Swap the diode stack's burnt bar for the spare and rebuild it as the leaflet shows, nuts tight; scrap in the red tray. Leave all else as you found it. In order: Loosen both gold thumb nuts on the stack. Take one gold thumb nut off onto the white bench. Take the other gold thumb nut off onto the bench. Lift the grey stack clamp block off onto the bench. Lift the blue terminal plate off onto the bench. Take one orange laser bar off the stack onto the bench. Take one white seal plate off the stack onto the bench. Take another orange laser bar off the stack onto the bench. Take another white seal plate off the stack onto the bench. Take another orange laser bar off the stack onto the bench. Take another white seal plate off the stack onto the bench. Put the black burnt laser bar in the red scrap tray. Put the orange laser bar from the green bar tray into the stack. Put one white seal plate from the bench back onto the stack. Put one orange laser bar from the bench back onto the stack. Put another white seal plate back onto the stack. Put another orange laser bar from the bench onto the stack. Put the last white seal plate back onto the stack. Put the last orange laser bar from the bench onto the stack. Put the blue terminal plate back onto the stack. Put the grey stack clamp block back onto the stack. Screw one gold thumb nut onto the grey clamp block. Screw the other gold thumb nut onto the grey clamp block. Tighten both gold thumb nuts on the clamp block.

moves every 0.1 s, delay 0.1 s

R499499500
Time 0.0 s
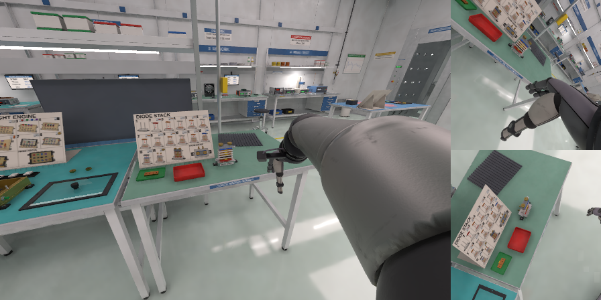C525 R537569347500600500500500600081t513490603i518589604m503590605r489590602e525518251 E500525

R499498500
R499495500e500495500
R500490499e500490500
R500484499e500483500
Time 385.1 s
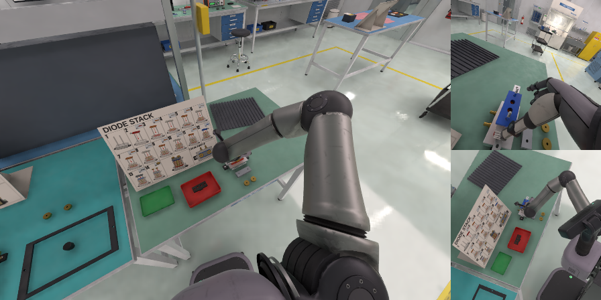C552 R518640356488588547596499527061t513489603i513589604m505537562r492534555e552553313 E482552

R511521479499483500500
R506528486499484500500
R503531492499489500500
R501532496499494500500
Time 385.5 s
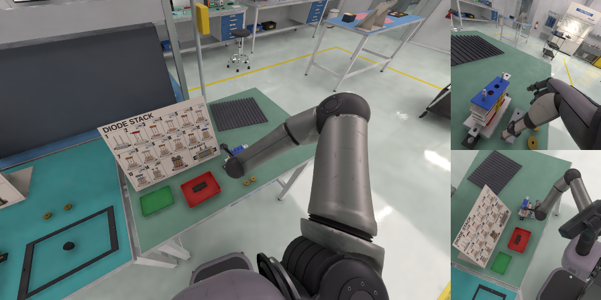C552 R522646348480588543590499544061t513489603i513589604m505537562r492534555e558554312 E482552

R500530498
R499527499
R499520499
R499511499
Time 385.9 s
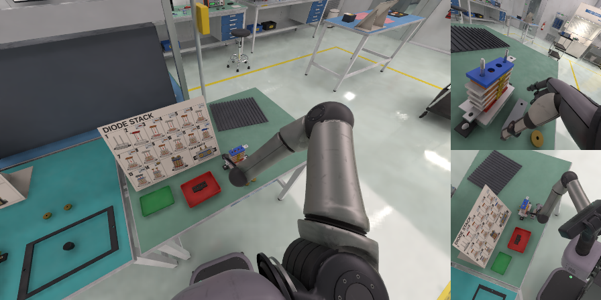C552 R523657347478588541587499549061t513489603i513589604m505537562r492534555e556560314 E482552

hold
hold
hold
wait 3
R500505498500499500500
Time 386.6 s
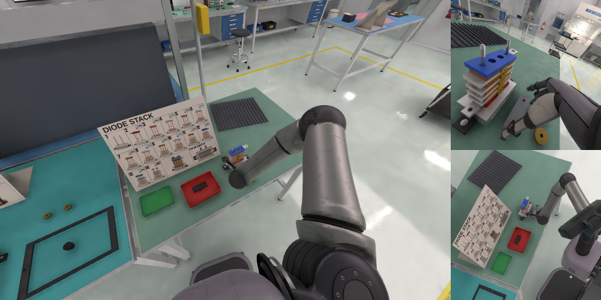C552 R523660347478588541587500549061t513489603i513589604m505537562r492534555e555563315 E482552

R500510498
R500514498
R499512499
R499508499
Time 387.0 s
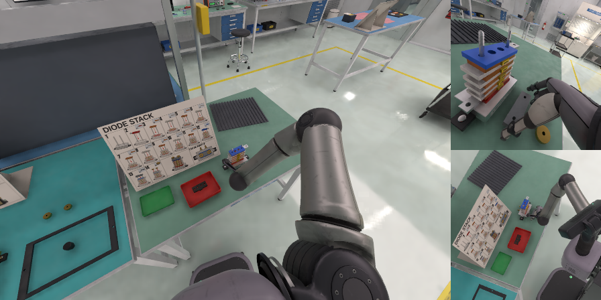C552 R523664346477588541587500549061t513489603i513589604m505537562r492534555e554565315 E482552

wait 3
Rt500504501i500496501
hold
Rt500505501i500494501
Rt499507500i499493500
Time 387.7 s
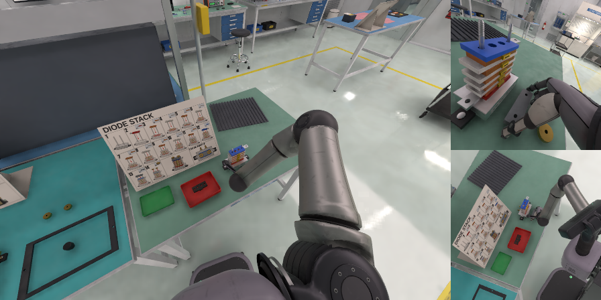C552 R523665346477588541587500549054t513494604i513584605m505537562r492534555e553566316 E482552

Ri499494500
Rt500501500i500498500
Rt501509502i501490502m500500499r500500499
Rt501518502i501481502m500500497r500500497
Rt501524502i501476501
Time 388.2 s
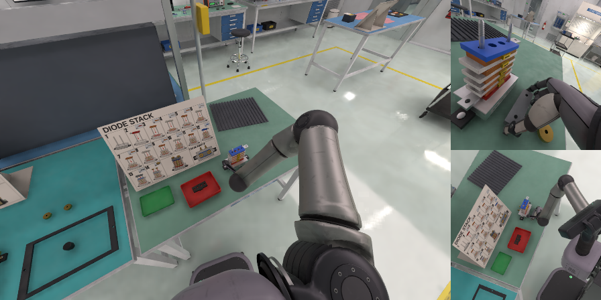C552 R523665346477588541587500549051t513495604i512582605m505537562r492534555e553566316 E482552

Rm500500497
Rt501524501i501476500m500500497r500500498
Rr500500498
Rm500500497r500500498
hold
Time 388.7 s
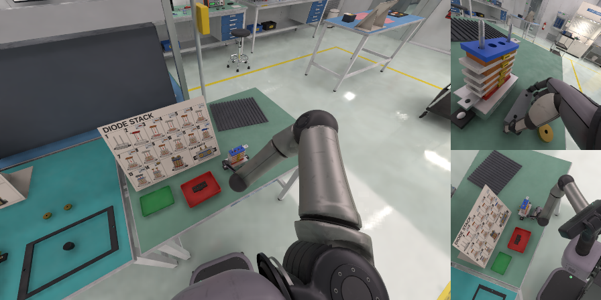C552 R523665346477588541587500549049t513497605i513580605m505537556r492534551e553566316 E482552

Rm500500498r500500498
R500498500m500500498
R500497500
R499495499m500501498r500501498
R499493499
R499490499
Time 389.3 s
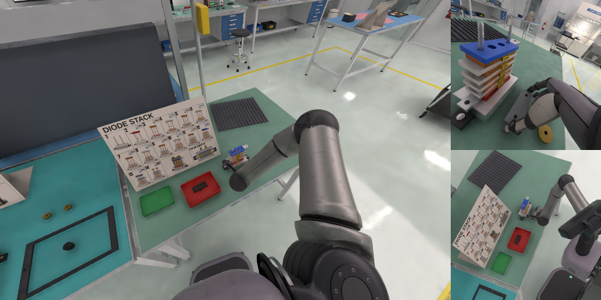C552 R523665346477588541587500549049t513497605i512580605m505537554r492534549e553566316 E482552

R499487499
R500481499t500524500r500501499
R499474499e511484494
R499465499
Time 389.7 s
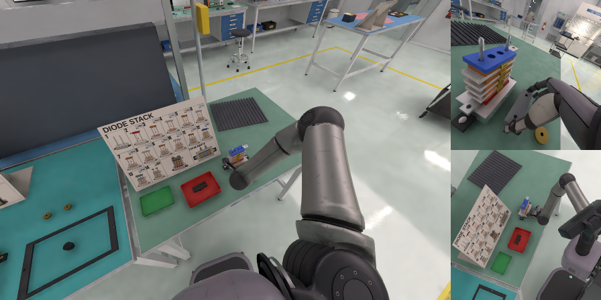C552 R523661346477588541587500549049t513497605i512580605m505538553r492535547e555563315 E482552

R499459499
R499455501
R498455503
R494457508
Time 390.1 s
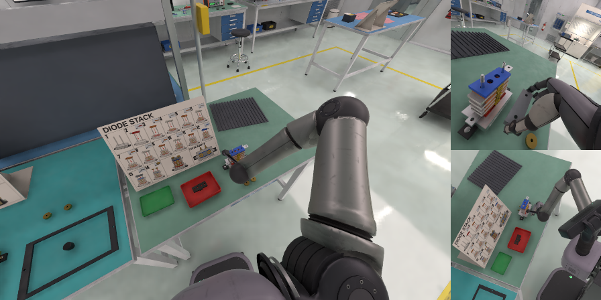C552 R523647346477588541587500549049t512497605i512580605m505538553r492536547e560554311 E482552

R491461513
R490469515
R491478515501501499500
R493488510
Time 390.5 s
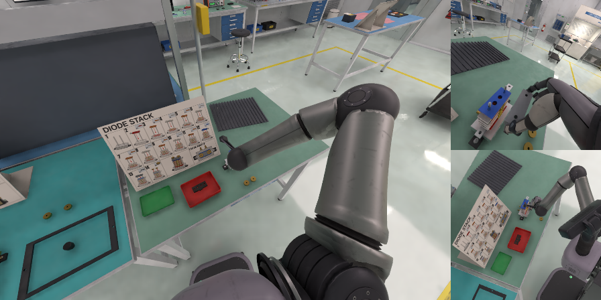C552 R521634350477588541587500549049t512497605i512580605m505538553r492536547e562545307 E482552

hold
R498498501500500500500
hold
hold
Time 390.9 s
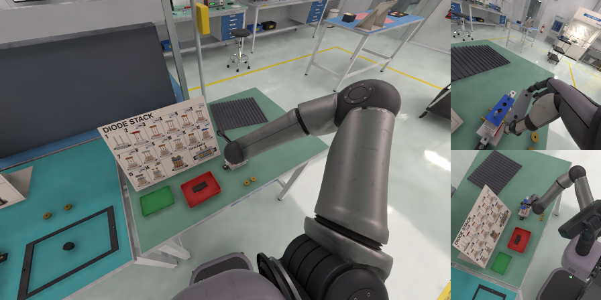C552 R519631353478588542587499549049t512497605i512580605m505538553r492536547e561544307 E482552

hold
Rt502524501
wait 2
R496499505
R493499511500501500500
R489500516
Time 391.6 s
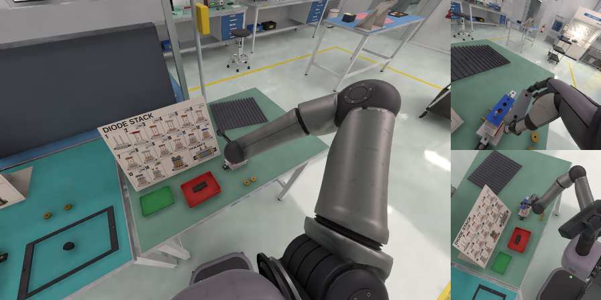C552 R519631353478588541587499549049t513497605i512580605m505538553r492536547e561544307 E482552

R488501518
R491503514
R494504509
R497504504
